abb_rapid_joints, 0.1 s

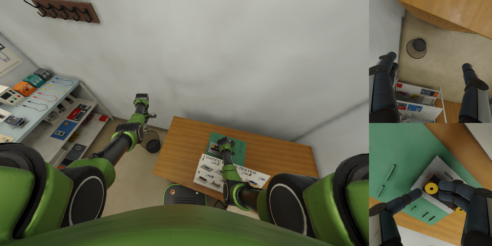R joints 6 1 67 -43 -52 -100, 460 -320 51, 0 0 -100, -46 89 0, 29, tips 0 -24 129, 12 23 131, -12 23 131. L joints 8 39 37 -6 -116 -9, 596 305 204, 0 0 -100, -100 0 0, 126, tips 0 75 145, 12 -74 147, -12 -74 147. Torso joints 822. Base. Camera 103 2 1062, 52 2 -86, 3 -100 0
T_ROB_R: MoveAbsJ [6.1,1.0,66.7,-43.1,-51.9,-100.5], vmax, fine, tool0;
T_ROB_R: g_MoveTo 29.2;
T_ROB_R: Set_thumb [0.0,-23.7,129.0];
T_ROB_R: Set_index [11.5,22.5,130.6];
T_ROB_R: Set_middle [-11.5,22.5,131.1];
T_ROB_L: MoveAbsJ [8.2,39.3,36.7,-5.8,-115.7,-8.8], vmax, fine, tool0;
T_ROB_L: g_MoveTo 126.1;
T_ROB_L: Set_thumb [0.0,75.2,145.4];
T_ROB_L: Set_index [11.5,-74.1,146.5];
T_ROB_L: Set_middle [-11.5,-74.1,146.5];
Set_torso [821.9];
Set_base [0.0,0.0,0.0];

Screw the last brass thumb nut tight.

T_ROB_R: MoveAbsJ [5.9,1.1,66.1,-43.4,-51.6,-99.7], vmax, fine, tool0;
T_ROB_R: g_MoveTo 29.8;
T_ROB_R: Set_thumb [0.0,-24.8,129.1];
T_ROB_R: Set_index [11.5,22.5,130.5];
T_ROB_R: Set_middle [-11.5,22.6,131.0];
T_ROB_L: MoveAbsJ [8.2,39.2,37.0,-5.8,-115.8,-8.9], vmax, fine, tool0;
Set_base [-0.1,0.1,0.0];
